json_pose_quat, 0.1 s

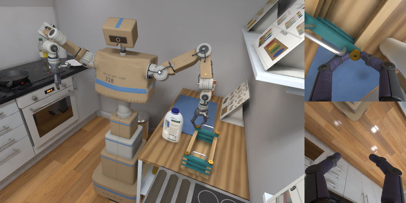R 294 -311 332, 1 0 -100, 80 61 0, 62, tips 0 -40 146, 0 39 147. L 70 581 129, 0 0 -100, 53 -85 0, 19, tips 0 18 145, 0 -18 146. Base. Camera 1076 543 837, -83 -24 -50, -32 94 7
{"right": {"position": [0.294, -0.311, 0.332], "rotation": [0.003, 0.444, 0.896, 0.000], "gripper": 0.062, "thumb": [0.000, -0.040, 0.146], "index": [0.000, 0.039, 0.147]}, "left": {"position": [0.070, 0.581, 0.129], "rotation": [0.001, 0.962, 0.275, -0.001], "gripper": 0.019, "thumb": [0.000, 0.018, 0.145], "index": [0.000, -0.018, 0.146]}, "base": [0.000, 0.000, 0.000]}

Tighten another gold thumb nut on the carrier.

{"left": {"position": [0.071, 0.581, 0.130], "rotation": [0.003, 0.961, 0.276, 0.000], "gripper": 0.004, "thumb": [0.000, 0.008, 0.142], "index": [0.000, -0.002, 0.140]}}
